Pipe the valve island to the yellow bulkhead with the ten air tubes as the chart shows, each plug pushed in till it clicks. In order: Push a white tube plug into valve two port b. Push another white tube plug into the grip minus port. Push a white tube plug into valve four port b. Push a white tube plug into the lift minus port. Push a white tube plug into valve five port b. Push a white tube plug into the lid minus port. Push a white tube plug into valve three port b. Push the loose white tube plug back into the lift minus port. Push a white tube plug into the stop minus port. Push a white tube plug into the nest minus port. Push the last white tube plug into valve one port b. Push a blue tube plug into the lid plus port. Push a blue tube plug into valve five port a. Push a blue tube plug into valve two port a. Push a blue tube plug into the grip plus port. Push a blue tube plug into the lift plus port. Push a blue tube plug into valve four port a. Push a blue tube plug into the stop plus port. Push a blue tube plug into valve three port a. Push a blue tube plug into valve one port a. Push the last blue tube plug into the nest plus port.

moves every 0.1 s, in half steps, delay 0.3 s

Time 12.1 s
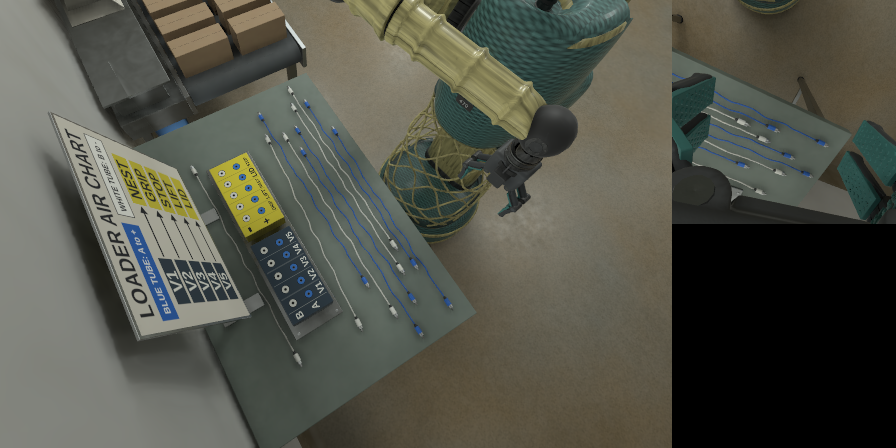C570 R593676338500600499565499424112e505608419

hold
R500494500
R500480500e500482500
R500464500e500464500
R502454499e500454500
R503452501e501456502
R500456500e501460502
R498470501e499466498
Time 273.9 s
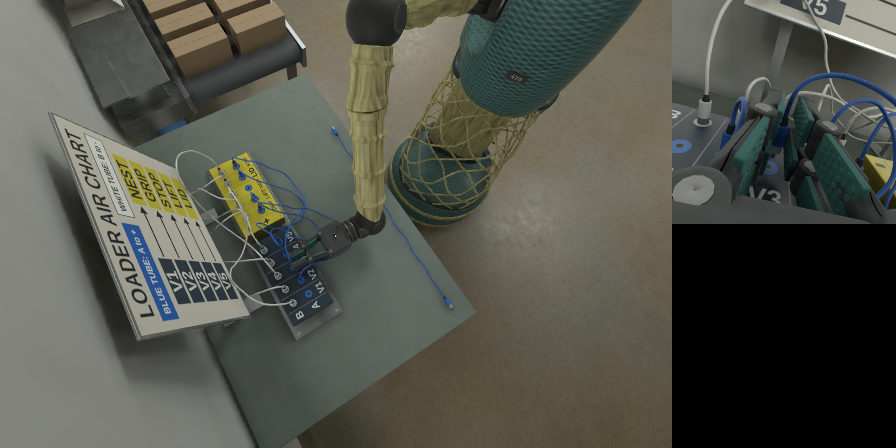C570 R481718305414500449449500586012e522618399

R502514499
R500516500
R501522502
R500528500
R500526500e503512492
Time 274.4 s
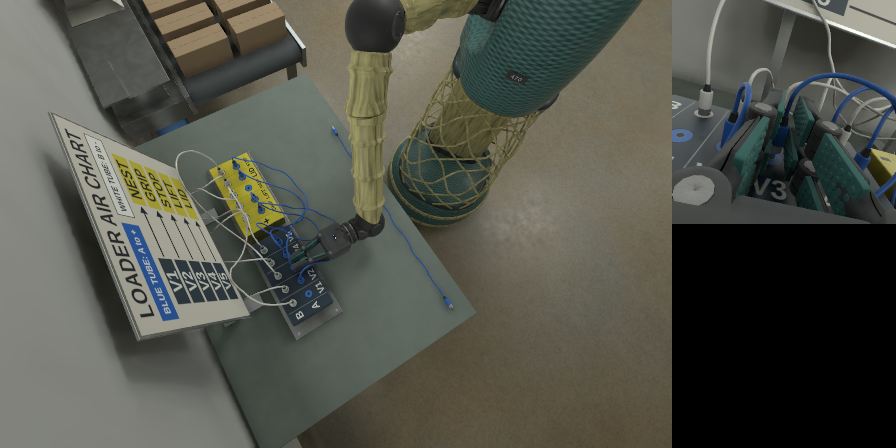C570 R481722305414500449449500586012e522621398

R500516500
R500506500
R500498500
hold
hold
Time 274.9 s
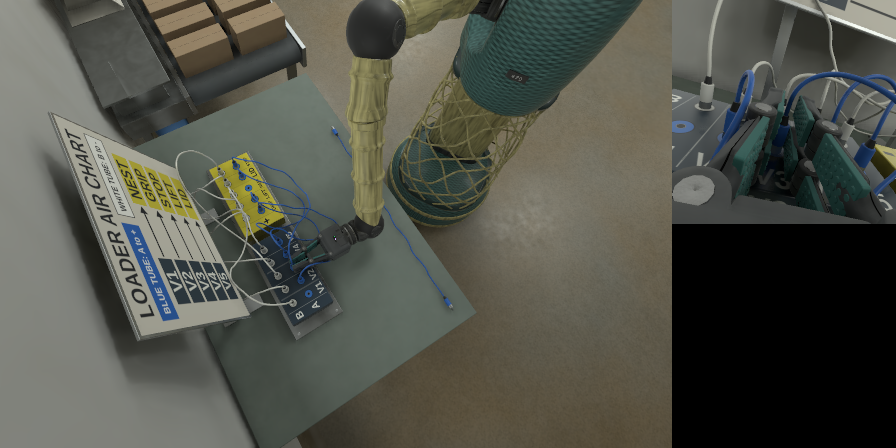C570 R481724305414498449449500586012e523624397

hold
R502500499500500500510
R502500499500500500509
hold
hold
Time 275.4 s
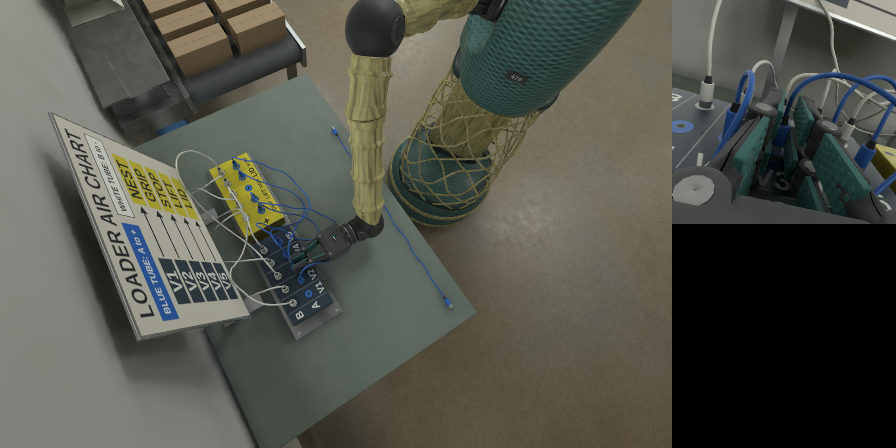C570 R481724305414500449449500586012e522622397

R506498504
R515494511
R529482518
R546470526
R554448531500500500513e515444515
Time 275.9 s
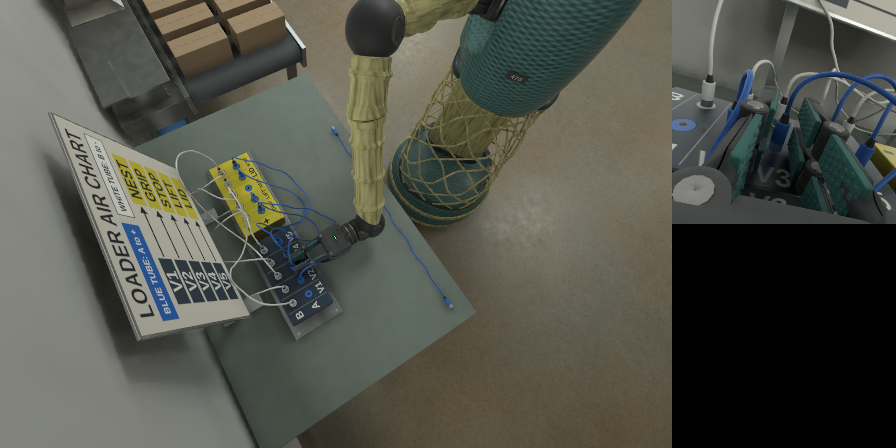C570 R482724306414500449449500586021e522622397

R555420533e520422526
R555410527503492492500e509406548
R555420512511480476500
R556442498518472464500
R564464488521470458500
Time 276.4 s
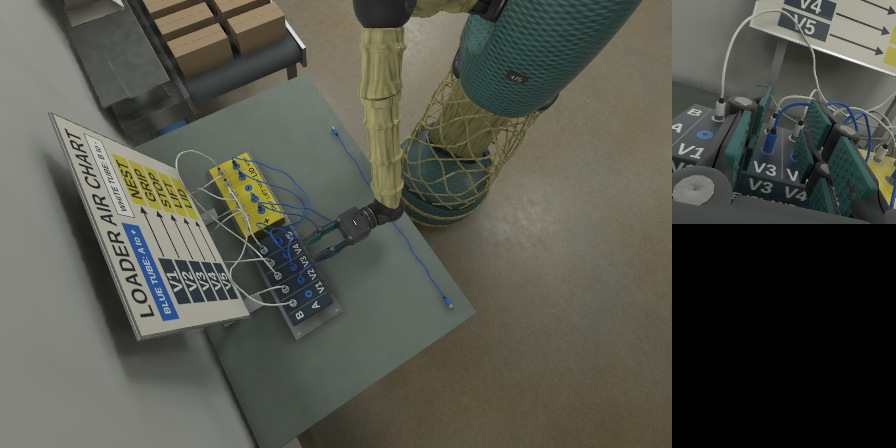C570 R495710313415501448448500585034e525610401

R570486481524474455500e489444572
R574498475528478453500e502454551
R573504473528484453500e514460529
R570508475526492454500e530464505
R565512475526500459500e544468486
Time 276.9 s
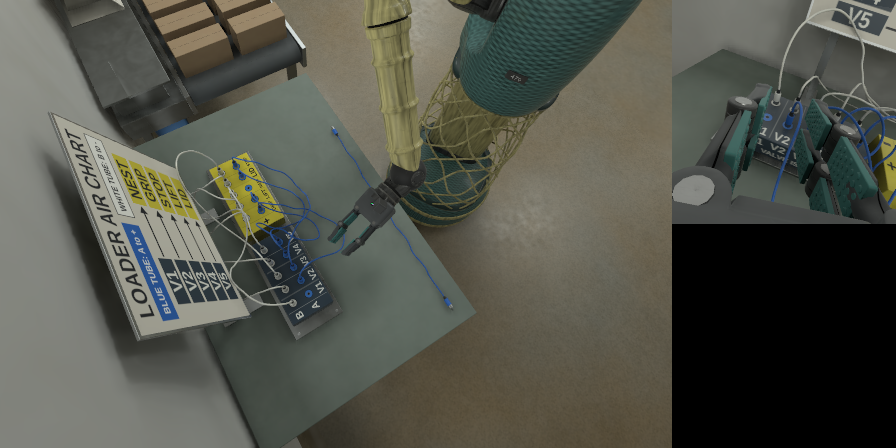C570 R513699311436539433430508571034e522588422

R562510476524508464500
R558508478521514467500
R556508479519520468500
R558510478519526468500
R566514476519534468500
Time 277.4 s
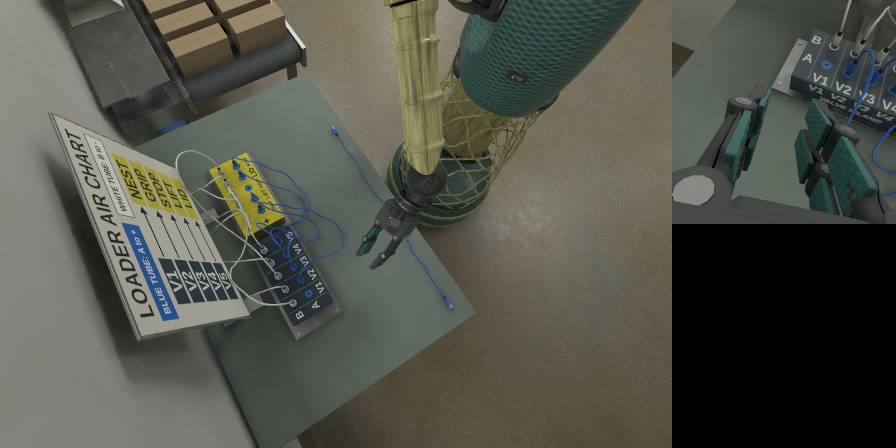C570 R531702304458573446435517574034e531579422

R572514474519542468500
R572512474517546469500
R570512475514548472500
R566512476511550476500
R568512476510552476500
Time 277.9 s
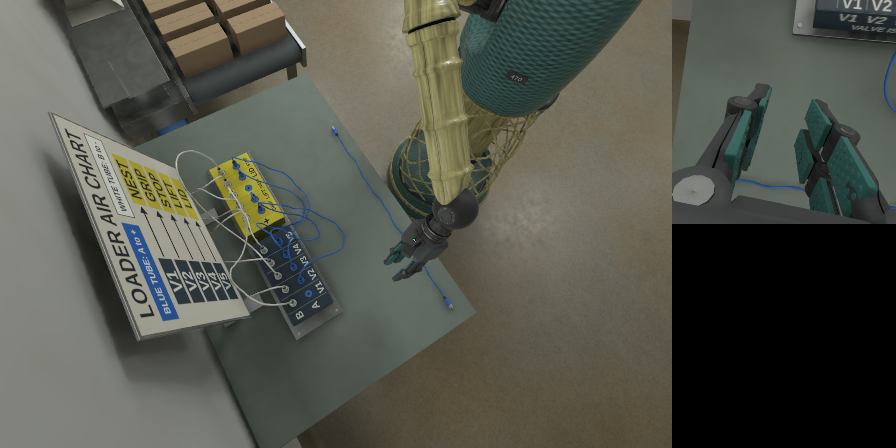C570 R548705298471591471467518593034e537584411

R568512476509552479500
R565512475506554482500
R567514474504554483500
R567520474502554484500
R565528475502554484500
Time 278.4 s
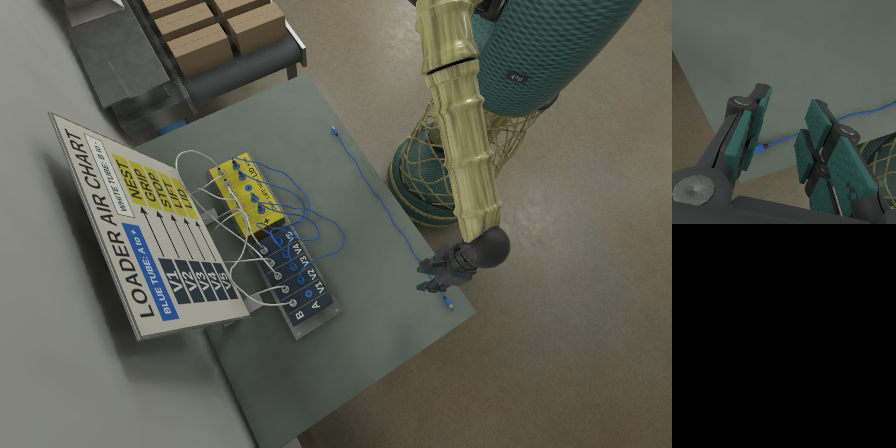C570 R566708291484598492518511598034e544594398

R554540479501552487500
R539554486500548489500
R523560493500538494500
R507554497500528496500
R502542499498518496500
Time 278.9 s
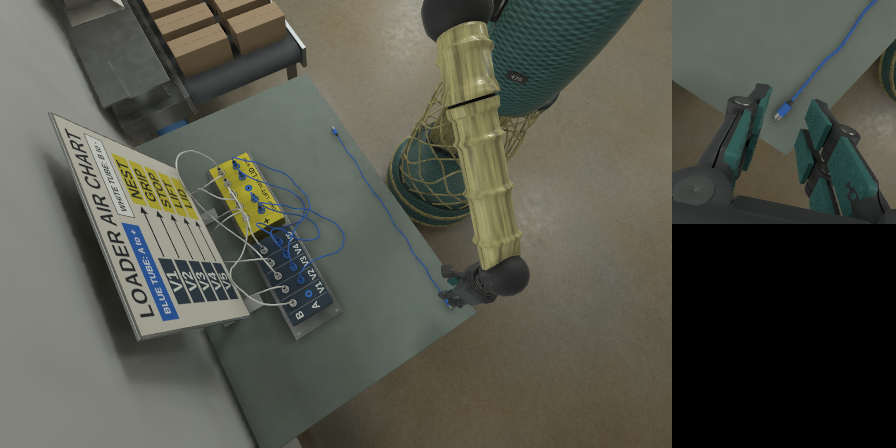C570 R583716284496600500565503576034e554602387

R500528500499510498500
R501514502
hold
hold
hold
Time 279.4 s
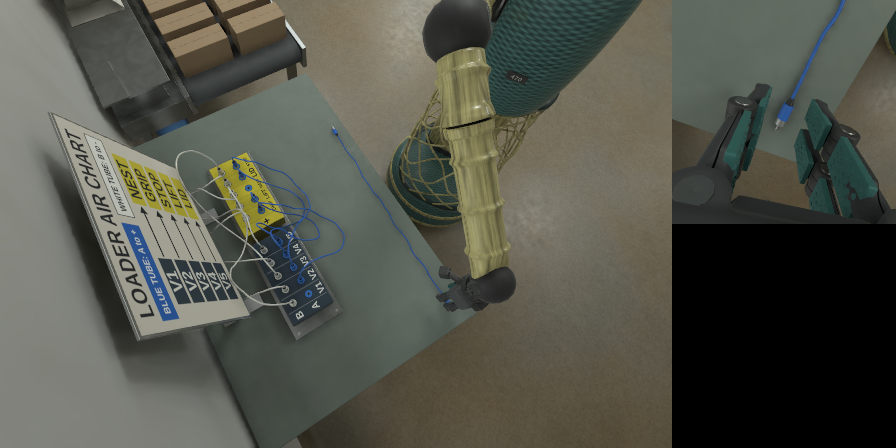C570 R585728284500600501579500561034e556609382

R501510502500502500492
R503522503
R503536503497504499500
R503542503497506499500
R502538504
R502530504
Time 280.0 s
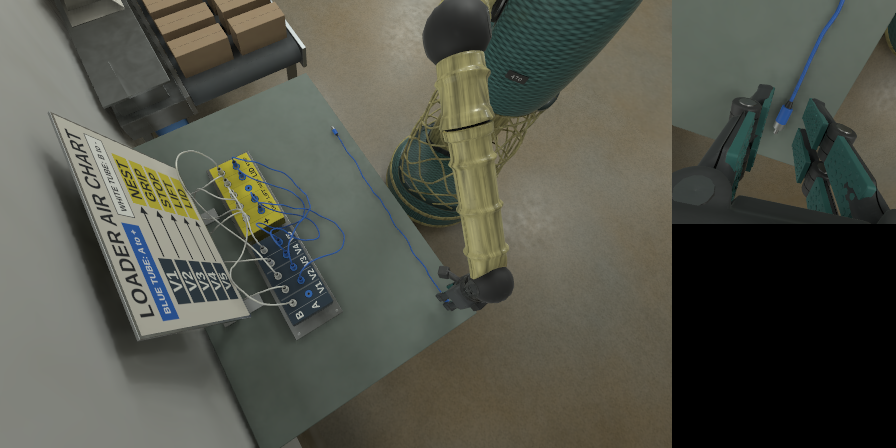C570 R586731284500600501580500560026e556611381

R501522502
R501514502
R500506500
hold
hold
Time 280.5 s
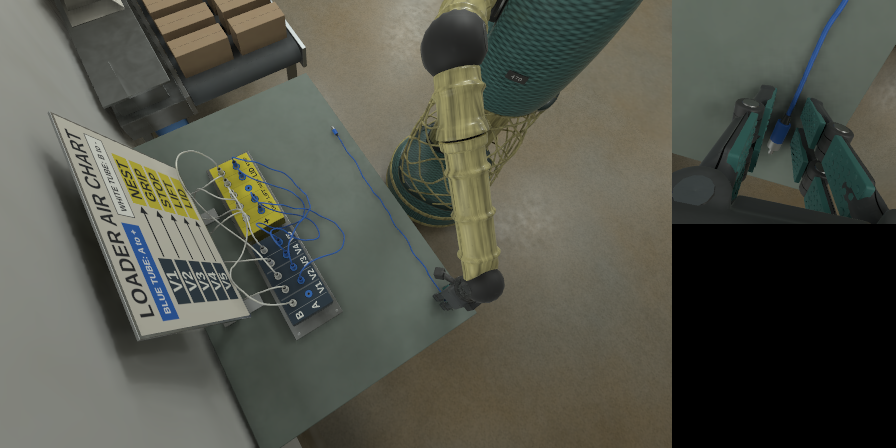C570 R586740285500600500581500558026e556615379

R502498499500500500474
hold
hold
R501500502
hold
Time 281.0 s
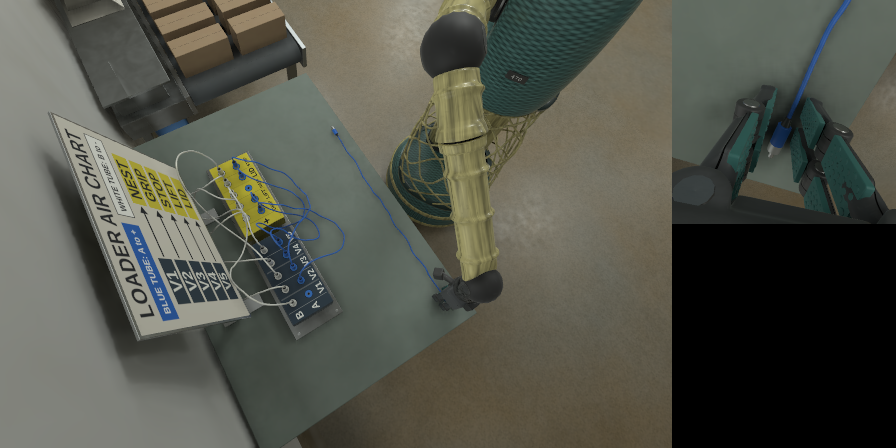C570 R586741284500600500581500558020e557616379

hold
hold
R500488500
R500472500
R498452501503494501500
R494438500504488505500
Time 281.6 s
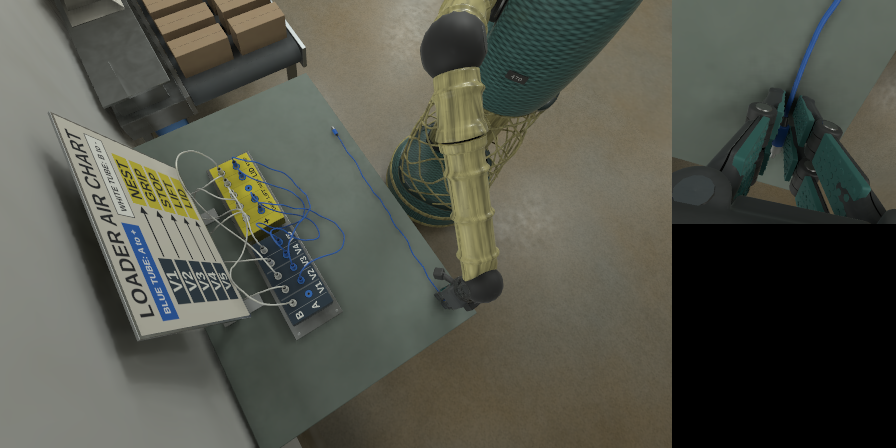C570 R586741285500600500581500558012e557615379

R483428501507478512500e515464511
R470422502511466517500e520464511
R453428502513458521500e515468511
R434438502513454525500
R420454501512452529500
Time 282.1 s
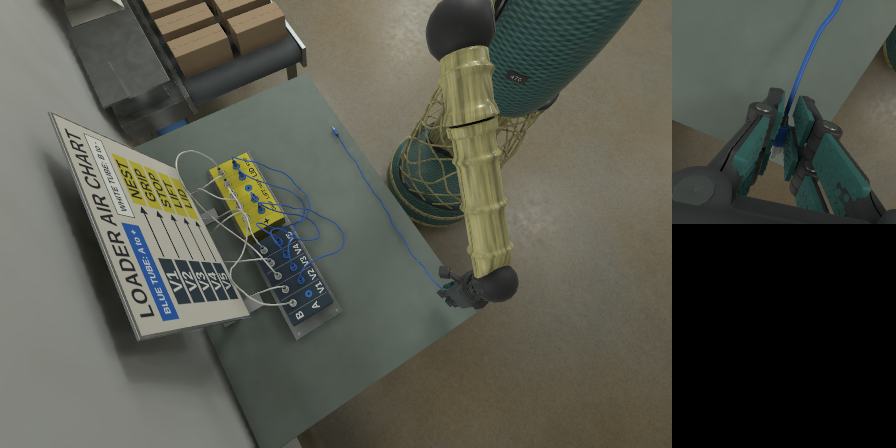C570 R583725285494600503573502569012e557608382

R416470503511452532500
R417480505510454535500
R415482503508454535500
R414482502507454536500
R415484503505454537500
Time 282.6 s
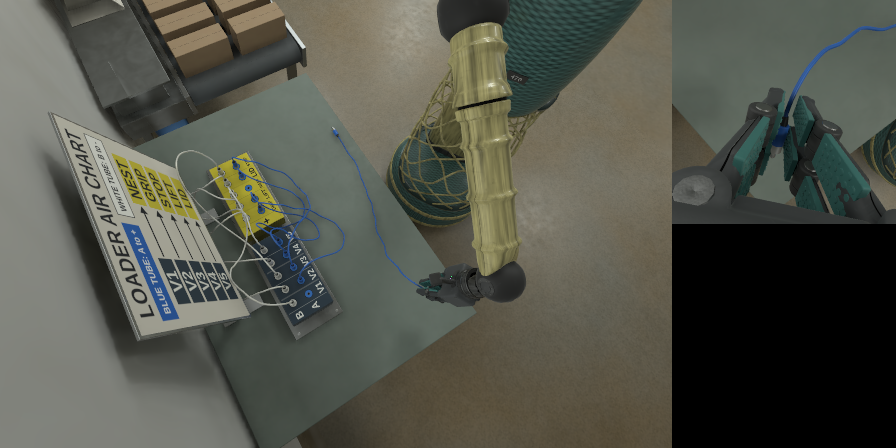C570 R564712286467594505535507593012e560601385

R416484503504456540500
R416482503502458540500
R414482502498460542500
R412482502495462544500
R412480502491464545500
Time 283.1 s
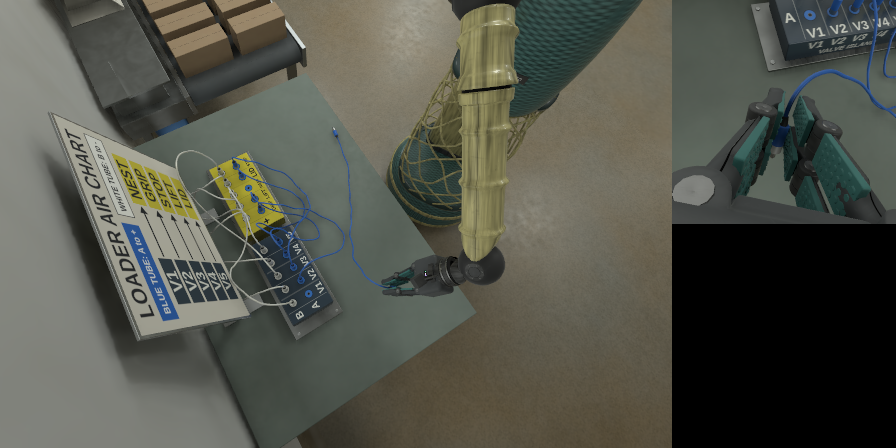C570 R540707286437577490491506599012e564593388

R409480501487468547500
R408482502484474550500
R408488504482478549500e501532478
R410506503479484548500e457558475
R416526503477490544500e426582473
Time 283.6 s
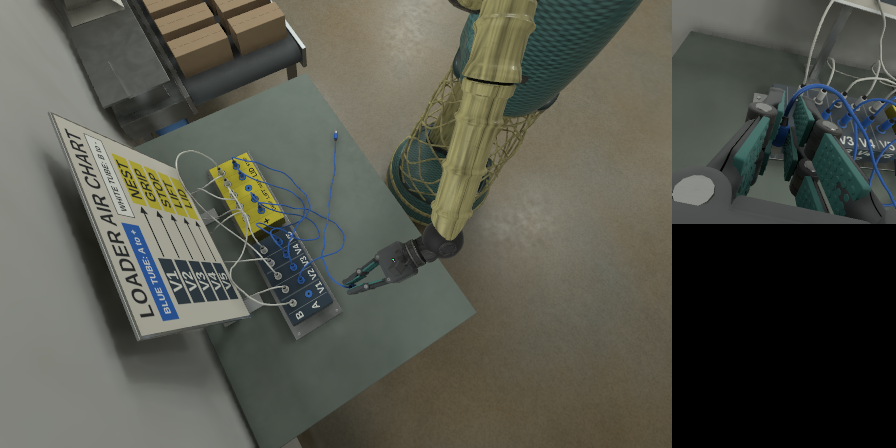C570 R515702287419544462458502591012e573588389

R437548500480494535500e438592467
R459560500486498523500e469588463
R480558500492500512500e487572469
R494550500
R496538502e484534492
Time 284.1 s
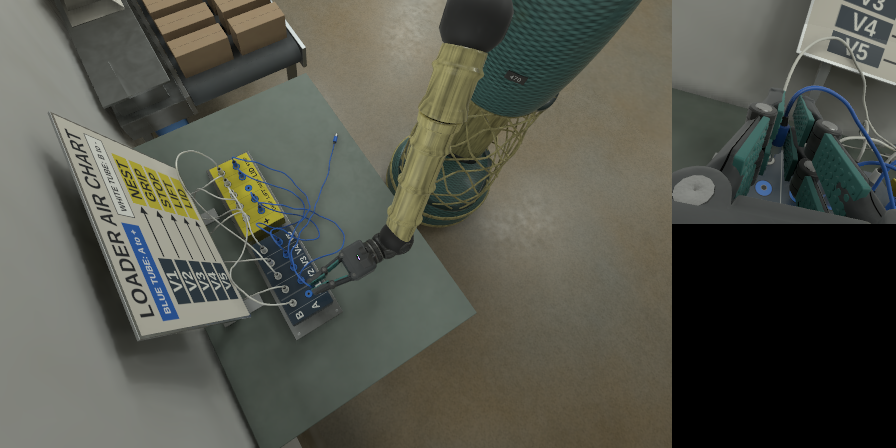C570 R494708287414505449449500586012e562603383

R498524501e478522499
R500510500500498500500e483512501
hold
hold
hold
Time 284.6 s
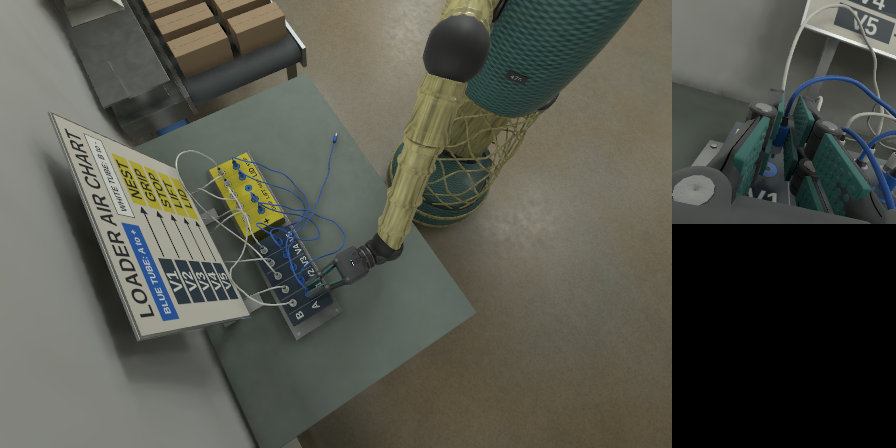C570 R492718287414500449449500586012e558616378

R500500500
hold
hold
hold
hold
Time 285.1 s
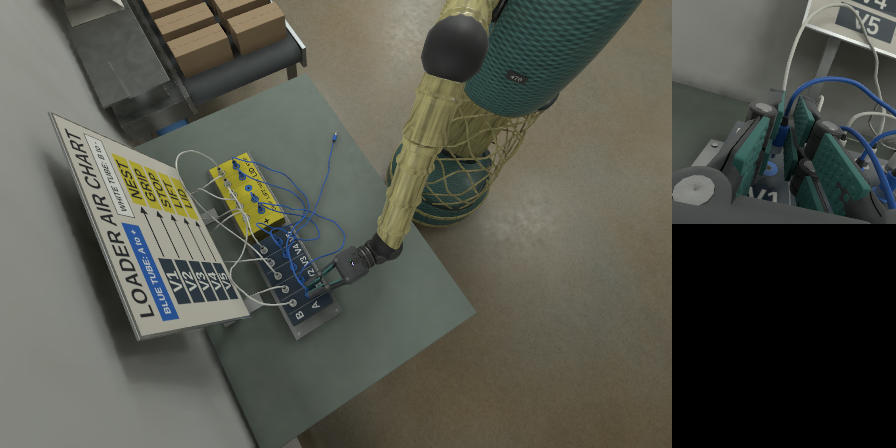C570 R492718287414500449449500586012e557616378

hold
hold
hold
hold
hold
hold
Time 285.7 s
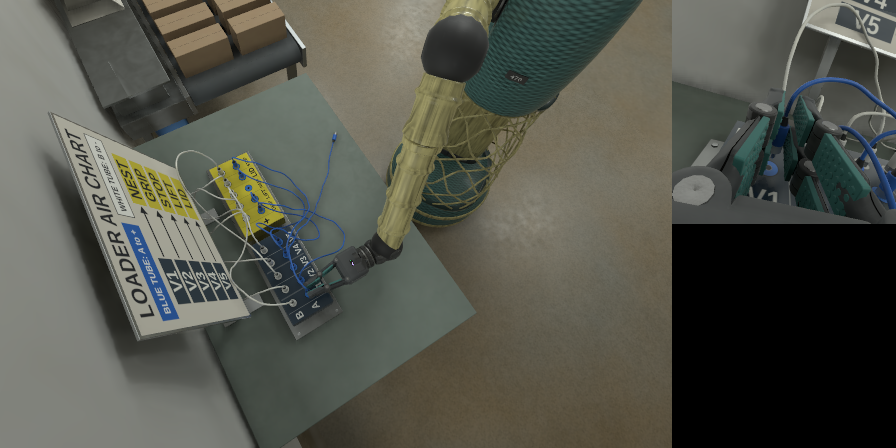C570 R492718287414500449449500586012e557616378

hold
hold
hold
R501506502
R503514501
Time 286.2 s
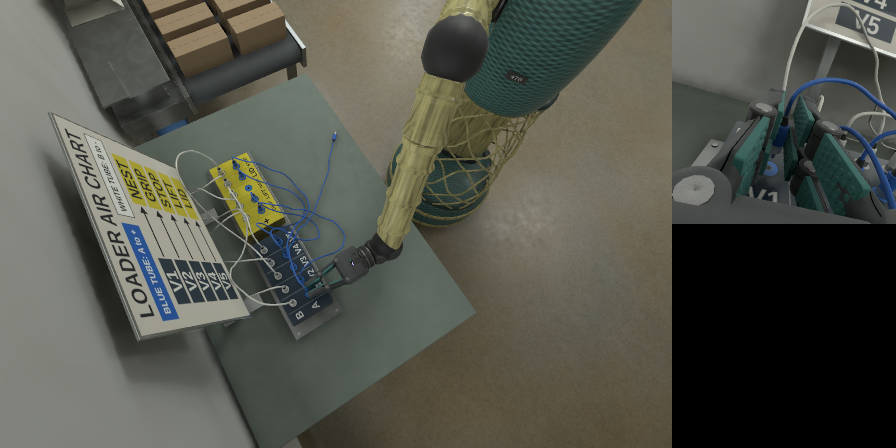C570 R492718287414500449449500586012e557616378

R502516499
R500512500
R501514502
R501518502
R501524502
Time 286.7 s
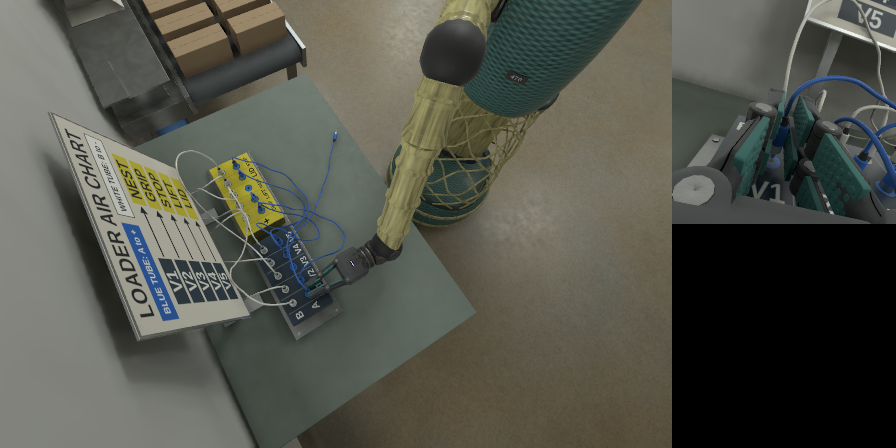C570 R492721287414500449449500586012e557618378

R500528500
R500526500
R500516500
R500506500
R500498500
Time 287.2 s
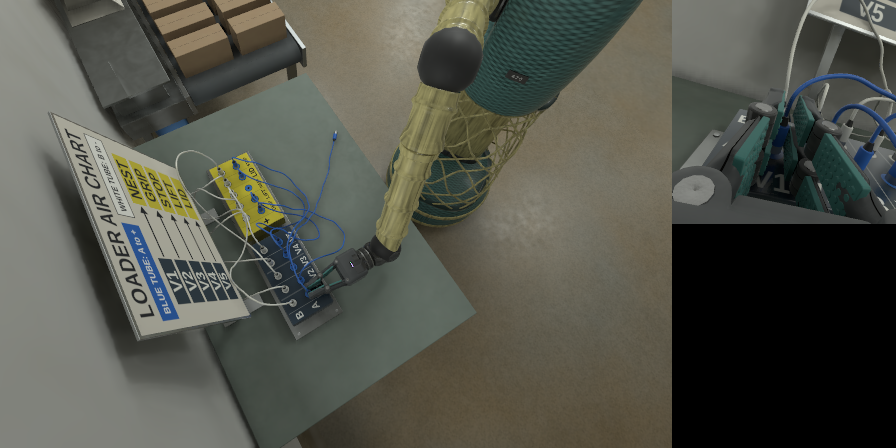C570 R492724287414499449449500586012e556622377

hold
R501500502
hold
hold
R503500501500500500510
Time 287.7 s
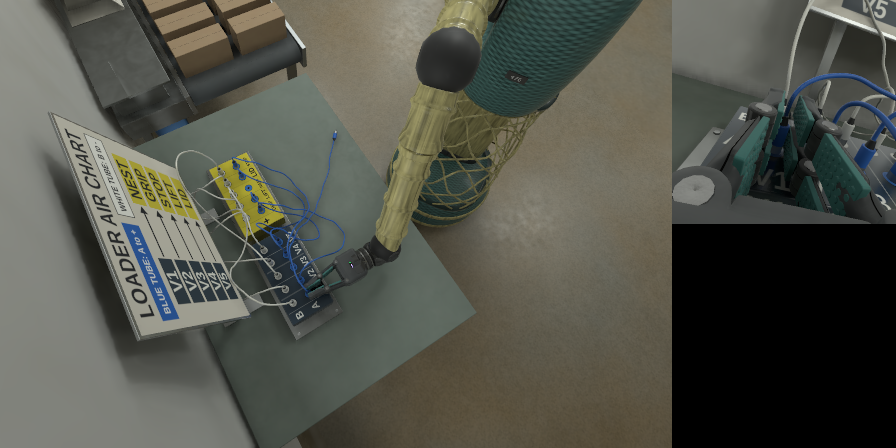C570 R492724287414500449449500586012e556621377

R503500501500500500509
hold
hold
hold
R509496505
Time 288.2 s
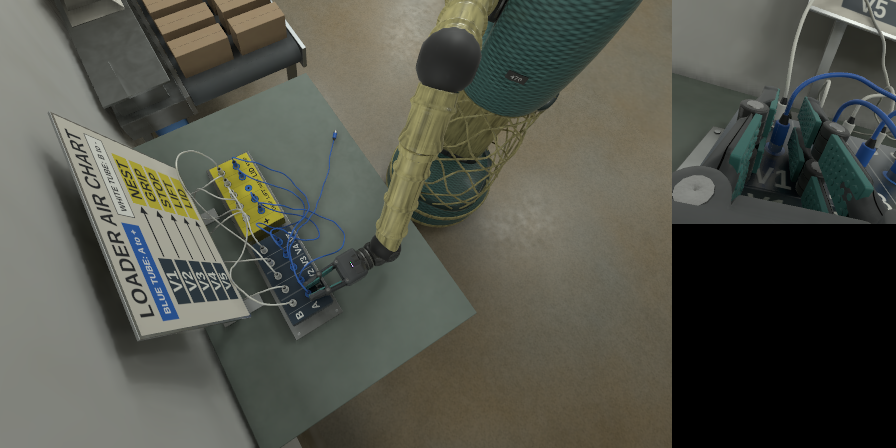C570 R492724287414500448448500586021e556621377

R518492512e514488498
R535482520e513472505
R548468527e489460520
R553442532e489438531
R552416535502500499513
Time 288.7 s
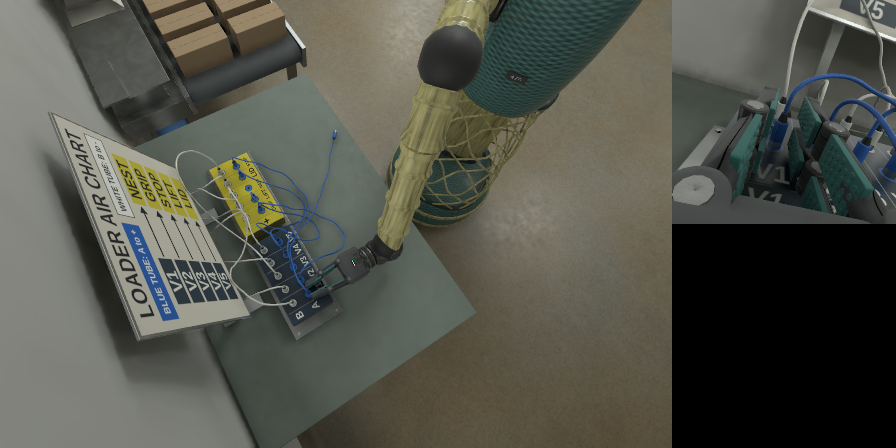C570 R494724289414500448448500586021e557620377

R545406546507496497500
R536410561516492491500
R518438588524488485500e494380589
R505472611531484480500e479392600
R500498619536480478500e464408606
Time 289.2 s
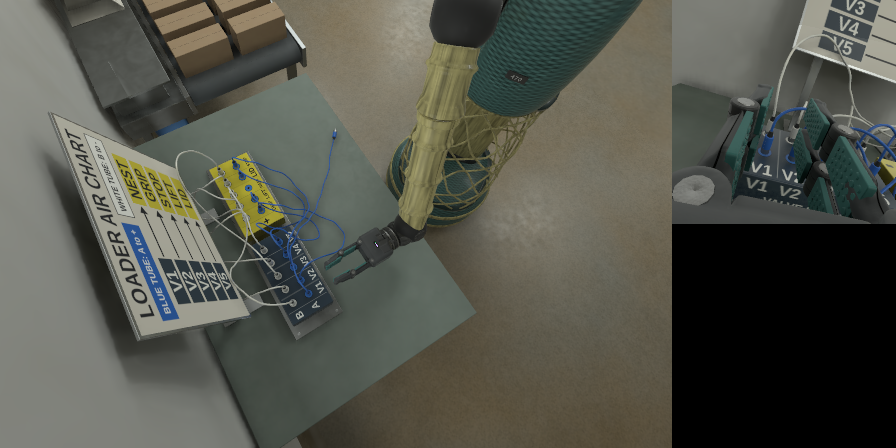C570 R508707298415503447447498585034e558600386

R495510622538480477500e457418609
R493516622540480477500e459428613
R494518624542480476500e467434616
R496518623543480473500e478438613
R496516623543482473500e492442605
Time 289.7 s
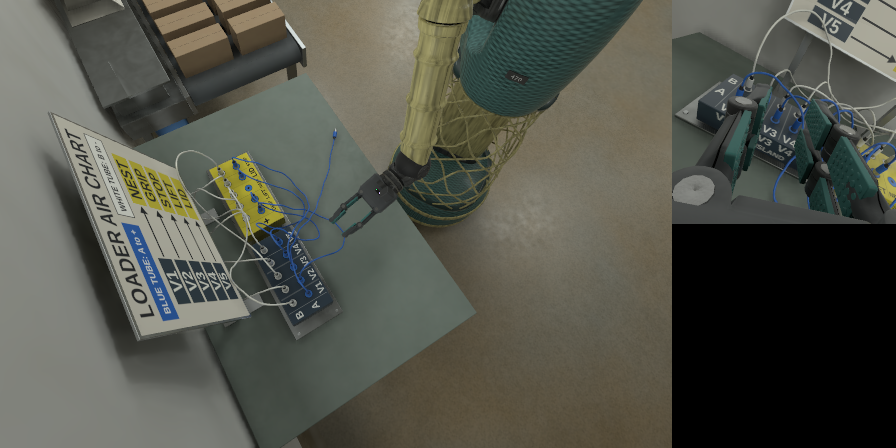C570 R510699327428533439432486572034e551572413

R496516625543482473500e509446594
R498516624541480474500e528452573
R496516625541480474500e545456550
R496516625543482473500e554464529
R497514623541482474500
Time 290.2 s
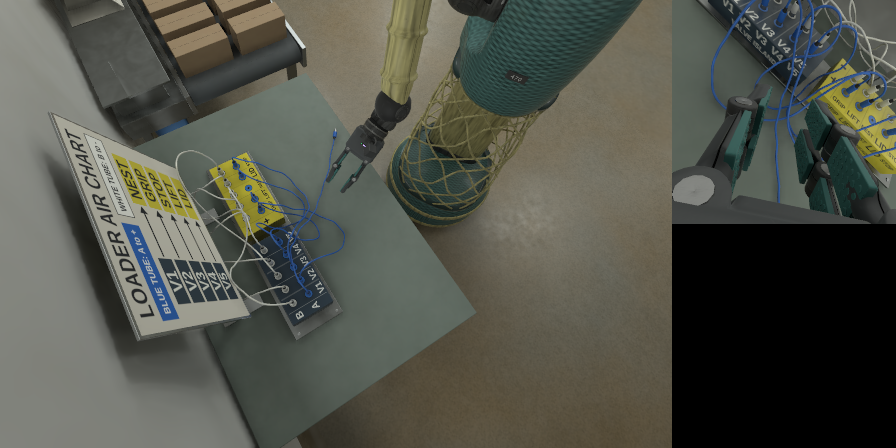C570 R509704361451569448416479551034e546556442

R496514623541482474500
R495522622540484477500
R496530614538486477500e520506461
R498546592535488479500e492522449
R497562564527490482500e471538436
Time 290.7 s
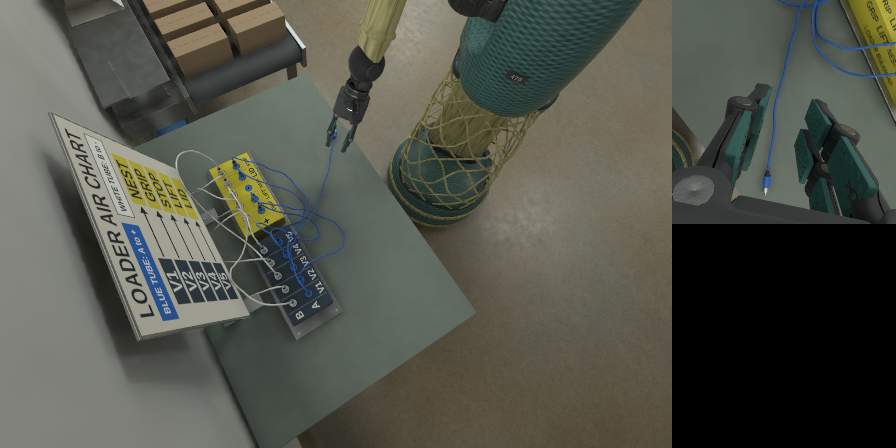C570 R509709395479593471405486527034e557548452

R499566533521492487500e463546433
R500560511516494491500e466544440
R501542502509496496500e478532457
R501524502
R500508500502500499500
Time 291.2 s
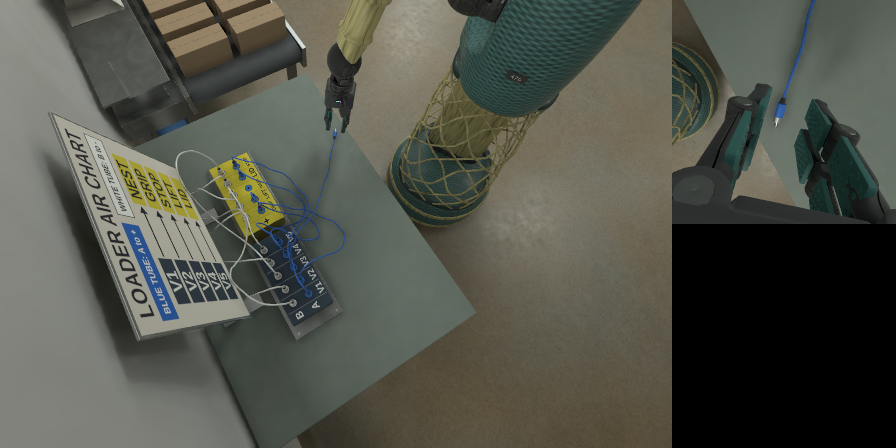C570 R508723416498600496401498514034e552554440

hold
hold
hold
R501510502500500500490
R500522504
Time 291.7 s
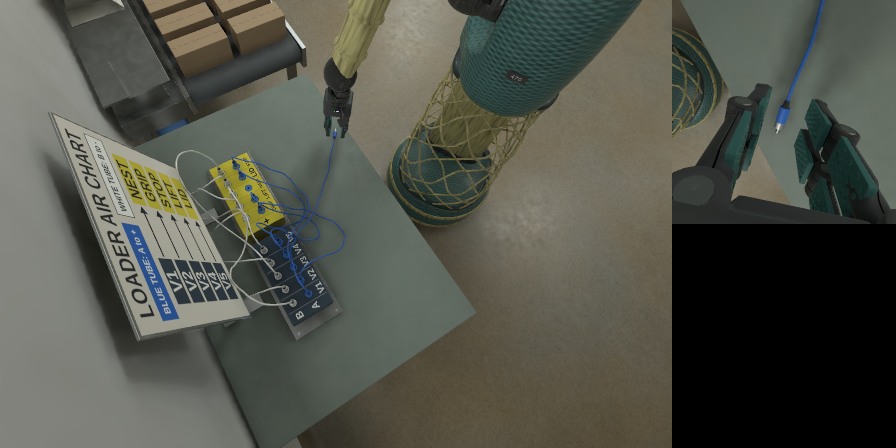C570 R508729416500600501401500512034e549559434

R497536503498500501500
R495546504
R498542505
R499530503
R501520502
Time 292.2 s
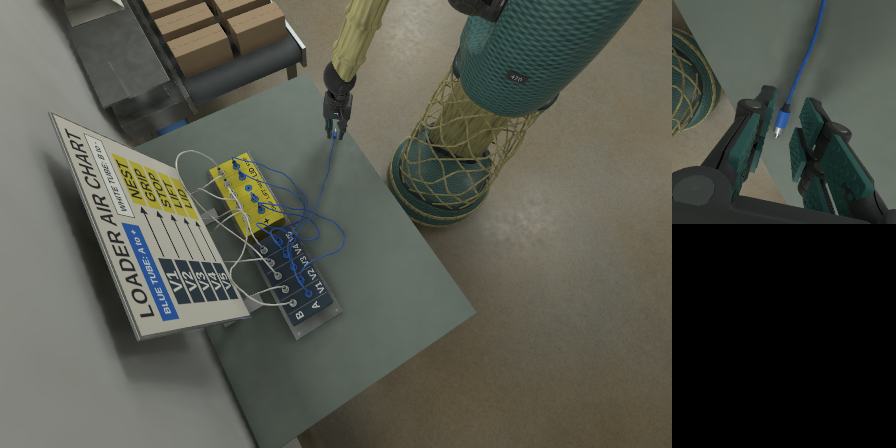C570 R508733417500600500401500512024e544562433

R503512501
R502506499
R500502500
hold
R500500500500500500476
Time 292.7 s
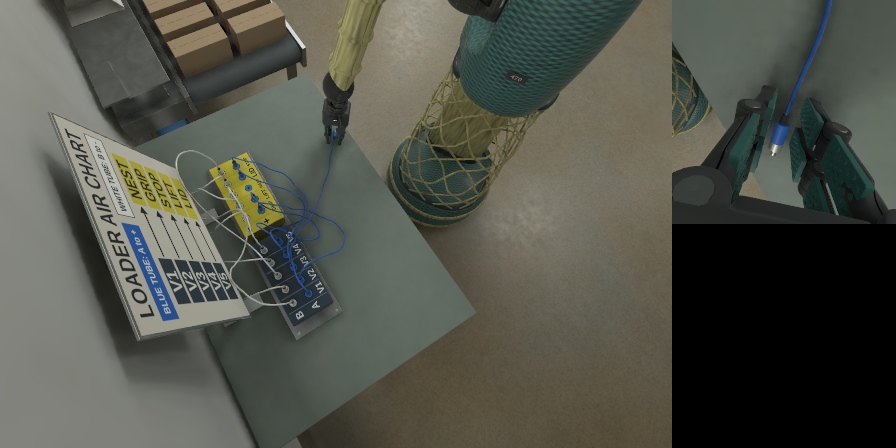C570 R507742418500600500401500512024e537568431

hold
hold
hold
hold
hold
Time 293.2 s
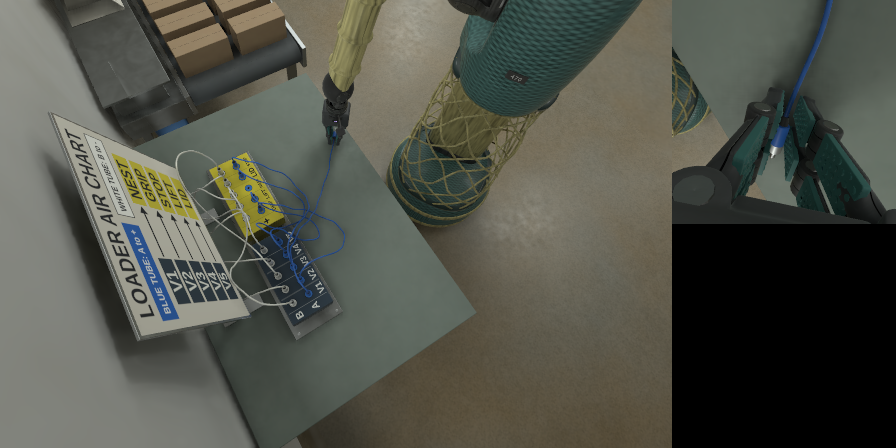C570 R507742417500600500401500512012e537568431

R503486501
R502470499
R499450498495502504500
R496432495491506508500
R486418487484512513500
R472412475476516521500
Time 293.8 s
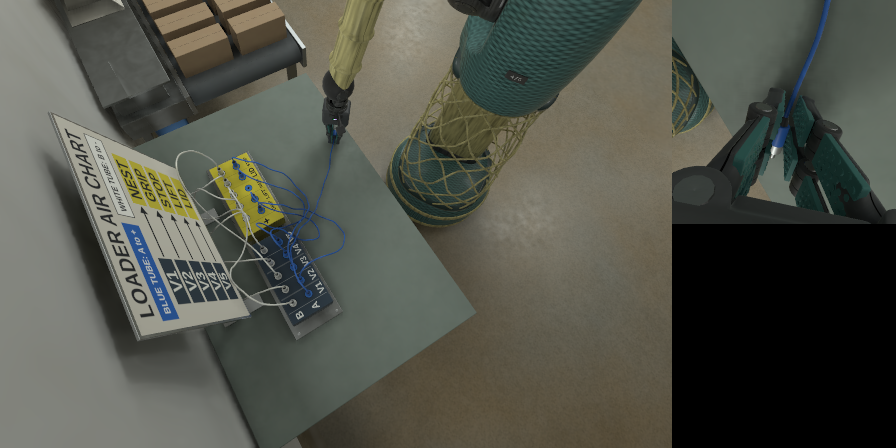C570 R507739417500600500401500512012e539566432

R452416457469518528500
R435426443464522533500
R421440431459524532500
R416454425458524533500e429516580
R413460422456526534500e413534567
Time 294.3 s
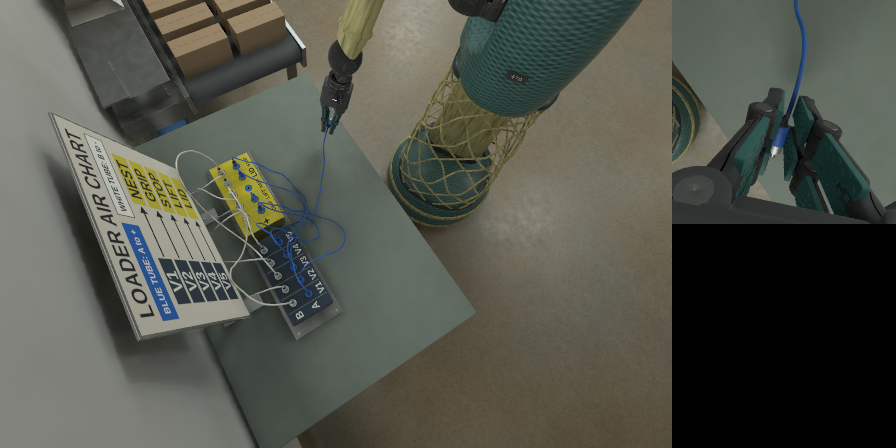C570 R501717412482597482404487525012e549551450

R413462422456524534500e401548559
R413462424456524534500e395560549
R413460422453522533500e395572534
R413460422451520534500e399580519
R415462421450520532500e403588502
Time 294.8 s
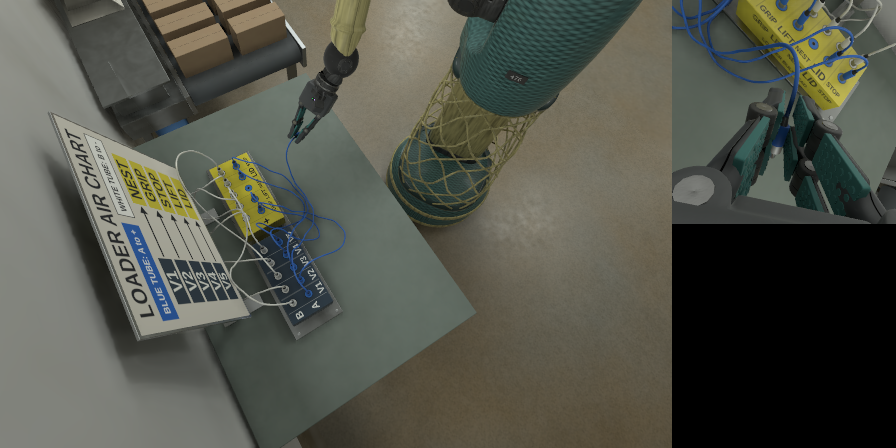C570 R478704391448574457419475554012e533556469

R412472420450518532500e408598482
R413488422452516531500e415608462
R433524439459512526500e424612448
R458558461465508521500e434614441
R481576482473504518500e447610442
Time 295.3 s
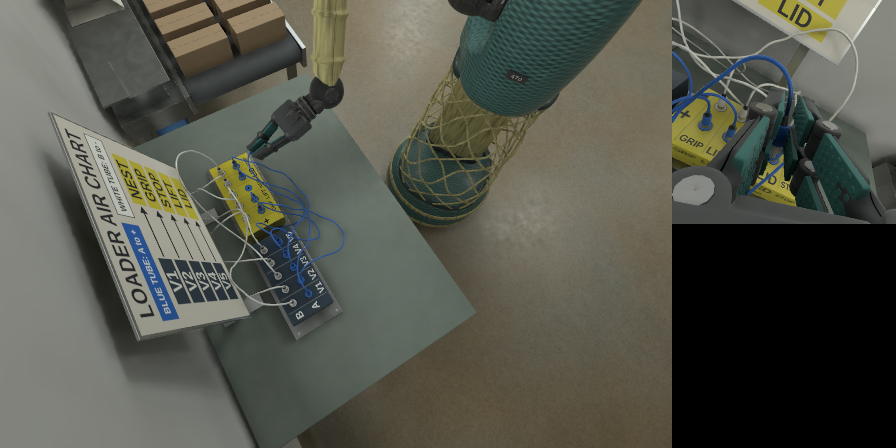C570 R453693370422533447440484578012e508576470

R497586499479504513500e460600447
R508580509486502508500e471580458
R513564516
R513542516
R511524517
